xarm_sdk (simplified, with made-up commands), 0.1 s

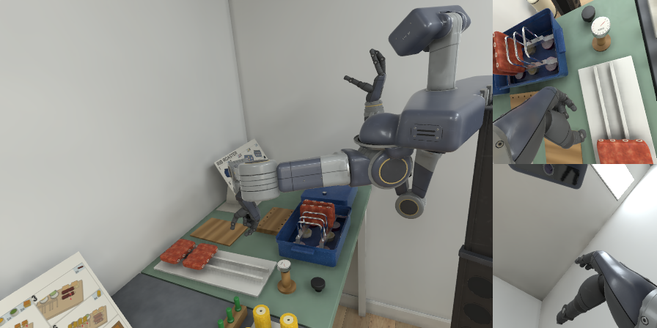R 335 -154 630, 66 14 74, -69 -27 67, 96, tips 15 -12 123, 21 106 124, 4 106 125, -13 107 122, -28 104 102. L 537 331 126, 44 39 -81, 52 62 59, 26, tips 15 -18 125, 15 -75 126, 7 -43 75, -10 -40 66, -21 -39 60. Base. Camera -214 872 694, 73 -60 -33, -66 -74 -13
right.set_servo_cartesian([334.5, -154.1, 630.2, 42.1, -4.7, 106.8])
right.set_gripper_position(850)
right.move_thumb(15.0, -12.1, 123.1)
right.move_index(21.1, 105.7, 124.2)
right.move_middle(3.9, 106.4, 125.3)
right.move_ring(-12.5, 106.7, 121.6)
right.move_little(-28.1, 104.4, 102.2)
left.set_servo_cartesian([537.4, 331.1, 125.6, 144.0, 3.9, 136.9])
left.set_gripper_position(230)
left.move_thumb(14.7, -18.3, 124.6)
left.move_index(15.2, -75.1, 125.6)
left.move_middle(6.5, -43.5, 74.6)
left.move_ring(-9.9, -40.0, 66.0)
left.move_little(-21.4, -39.3, 59.7)
base.move(0.0, 0.0, 0.0)

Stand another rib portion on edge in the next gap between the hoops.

right.set_servo_cartesian([334.4, -154.2, 630.3, 42.1, -4.7, 106.7])
right.move_thumb(14.9, -12.0, 123.1)
right.move_index(21.1, 105.6, 124.3)
right.move_ring(-12.6, 106.7, 121.6)
left.set_servo_cartesian([553.2, 363.3, 118.7, 138.0, 3.3, 129.0])
left.set_gripper_position(232)
left.move_thumb(14.8, -18.1, 124.6)
left.move_middle(6.5, -43.5, 74.7)
left.move_ring(-10.0, -40.0, 66.4)
left.move_little(-20.6, -39.1, 59.1)
base.move(-0.1, 0.1, 0.0)
